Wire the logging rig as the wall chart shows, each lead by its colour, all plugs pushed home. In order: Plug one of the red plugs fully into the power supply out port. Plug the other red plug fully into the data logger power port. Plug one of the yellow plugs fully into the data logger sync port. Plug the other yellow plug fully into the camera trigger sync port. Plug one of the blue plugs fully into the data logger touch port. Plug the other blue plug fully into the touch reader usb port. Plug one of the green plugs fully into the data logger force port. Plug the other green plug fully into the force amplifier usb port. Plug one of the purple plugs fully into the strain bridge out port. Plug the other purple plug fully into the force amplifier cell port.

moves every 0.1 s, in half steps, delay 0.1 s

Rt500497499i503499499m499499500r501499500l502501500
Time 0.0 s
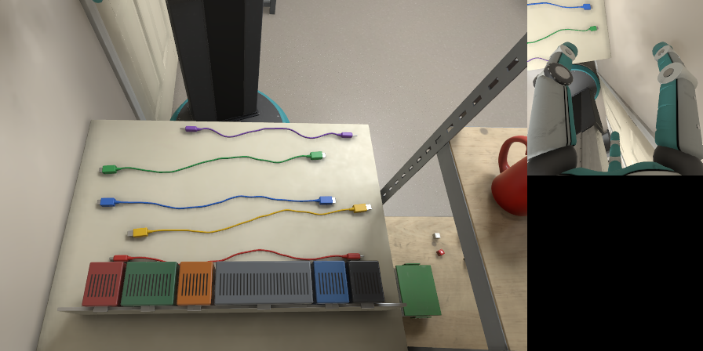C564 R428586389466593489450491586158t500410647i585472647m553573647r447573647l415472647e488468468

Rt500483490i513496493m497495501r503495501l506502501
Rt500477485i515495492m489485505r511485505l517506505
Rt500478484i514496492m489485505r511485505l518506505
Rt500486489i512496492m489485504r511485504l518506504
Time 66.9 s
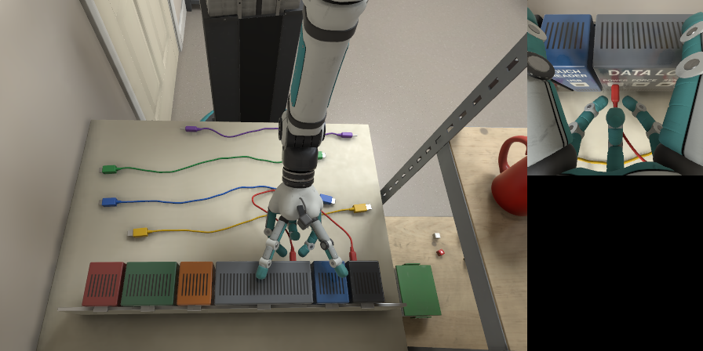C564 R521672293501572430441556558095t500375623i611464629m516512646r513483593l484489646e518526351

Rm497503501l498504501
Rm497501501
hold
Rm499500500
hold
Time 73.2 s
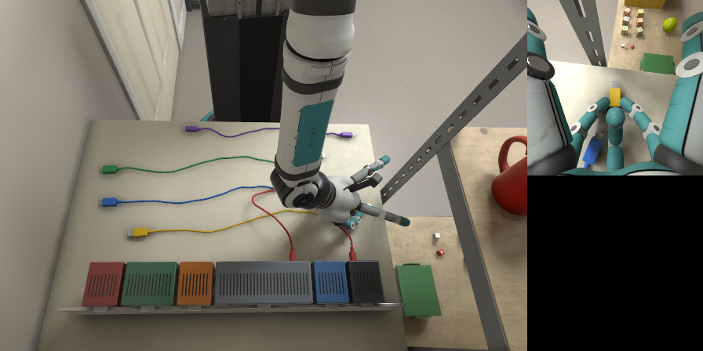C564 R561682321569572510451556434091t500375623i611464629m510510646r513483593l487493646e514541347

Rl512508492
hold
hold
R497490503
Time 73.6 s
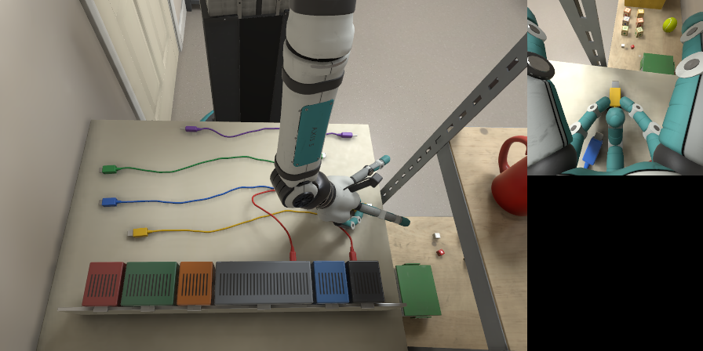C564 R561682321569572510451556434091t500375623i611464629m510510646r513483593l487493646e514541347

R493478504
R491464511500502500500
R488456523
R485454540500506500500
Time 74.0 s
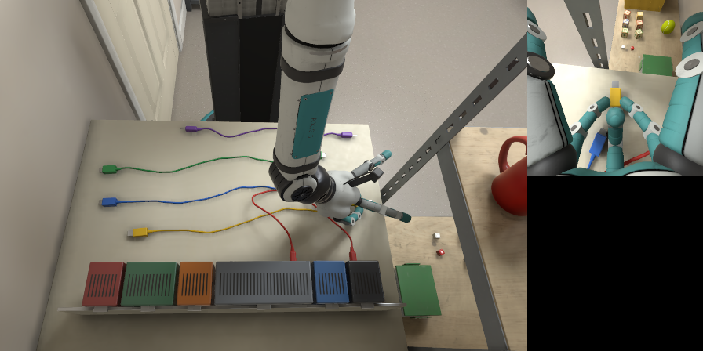C564 R560677322569572509450556434091t500375623i611464629m510510646r513483593l487493646e513536348

R485458557500510500500
R487462571500514500500
R487466579500516500500
R485470580500520500500
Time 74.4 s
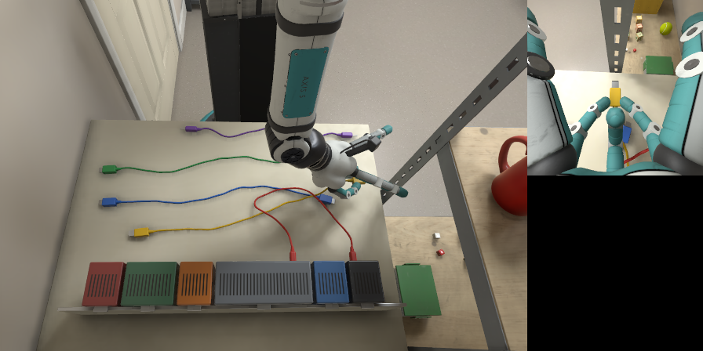C564 R557668335569572503445556438091t500375623i611464629m510510646r513483593l487493646e512524351

R482474577500524500500
R484478574501530497500
R484480574501532497500
R482482571500532500500
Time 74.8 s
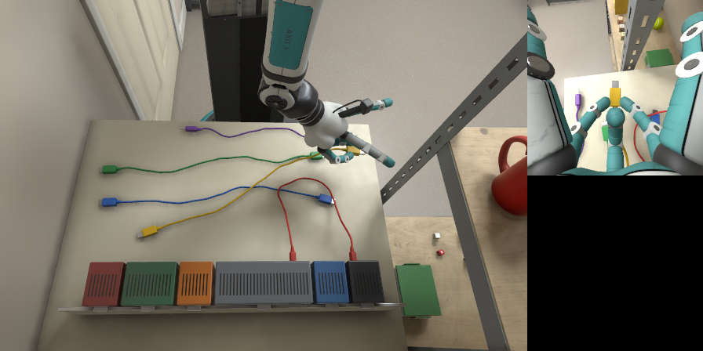C564 R554663351569572489434557451091t500375623i611464629m510510646r513483593l487493646e511517354

R484484564500530500500
R488488548500524500500
R491492532500516500500
R495496516
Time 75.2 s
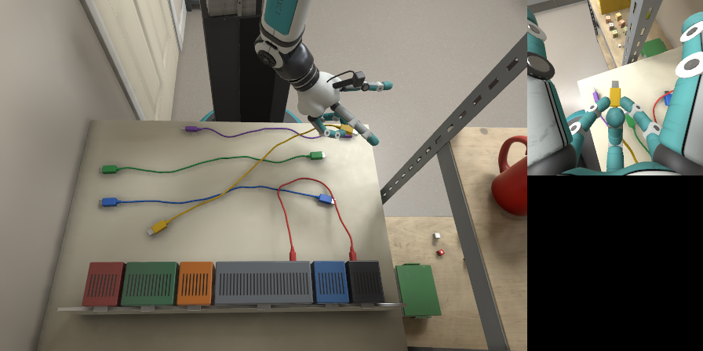C564 R551660362565572476425556465091t500375623i611464629m510510646r513483593l487494646e511516355

hold
hold
R495498497500504500500
R489498493500510500500
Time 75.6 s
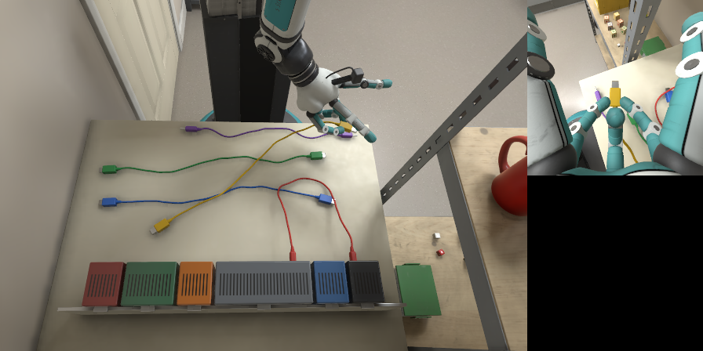C564 R550660363565572475424556467091t500375623i611464629m510510646r513483593l487494646e512516355

R480500483500520500500
R471500475500530500500
R464500467498536501500
R458502459498538501500
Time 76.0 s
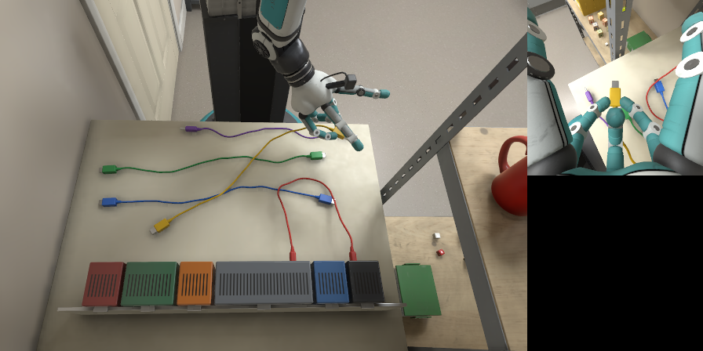C564 R546660359559572464420556480091t500375623i611464629m510510646r513483593l487494646e510517354

R446502448500538500500
R436502438500538500500
R430500432500536500500
R427500427498536501500
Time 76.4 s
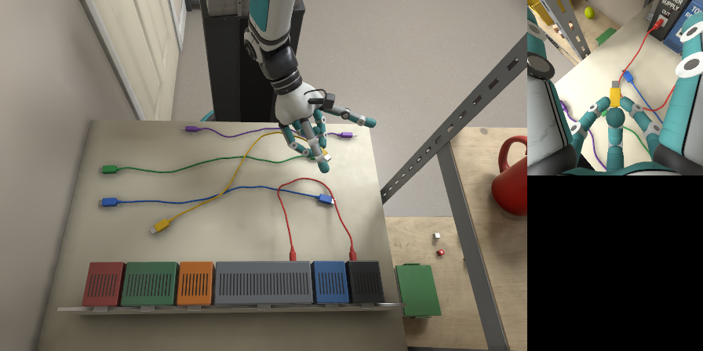C564 R534661346547572449417556504091t500375623i611464629m510510646r513483593l487493646e504517354

R424500425498538501500
R427502427500538500500
R428502426500538500500
R430502425501538502500
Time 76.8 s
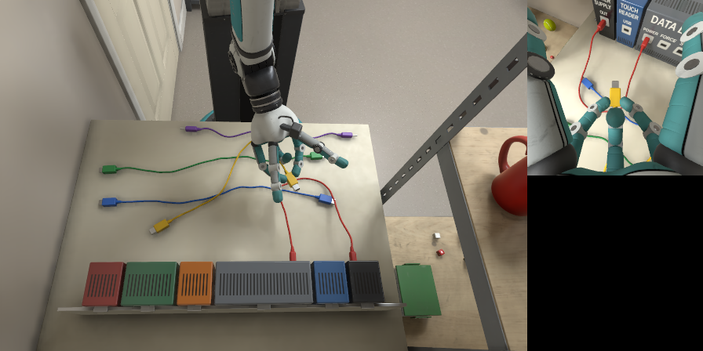C564 R519662331534572439421557523091t500375623i611464629m510510646r513483593l487493646e496516355

R437508427499538503500
R447514431499538503500
R459522435500536500500
R469526436500532500500
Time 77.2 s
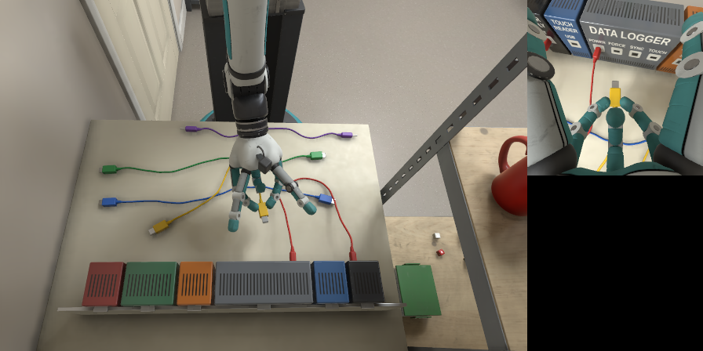C564 R504664313513572432432556547091t500375623i611464629m510510646r513483593l487493646e495517355

R480526443501524502500
R489522453501516502500
R496516468
R500508479498502501500
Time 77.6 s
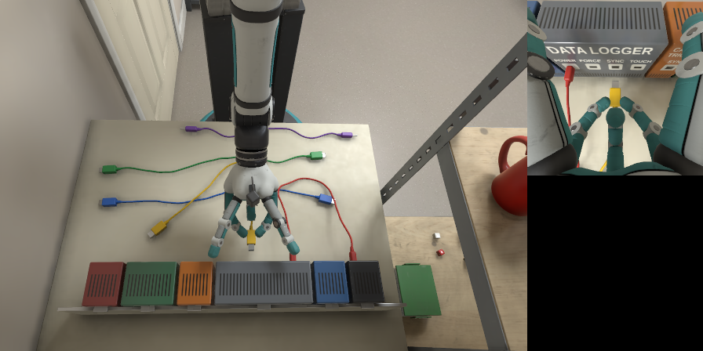C564 R500670301502572431440556557091t500375623i611464629m510510646r513483593l487493646e498523352

hold
hold
hold
hold
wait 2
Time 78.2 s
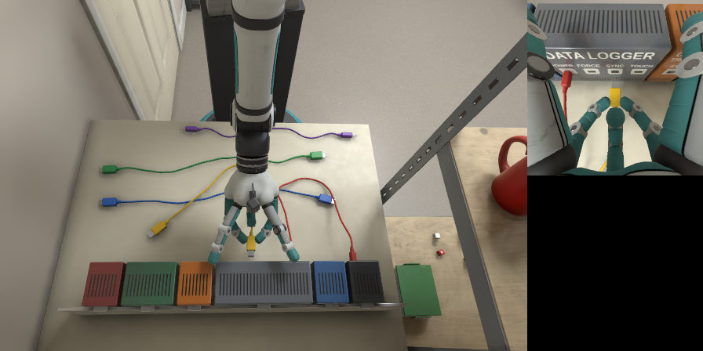C564 R500671299501572430440556557091t500375623i611464629m510510646r513483593l487493646e499524351

hold
R500500492
R498500482
R500498481
R500498485
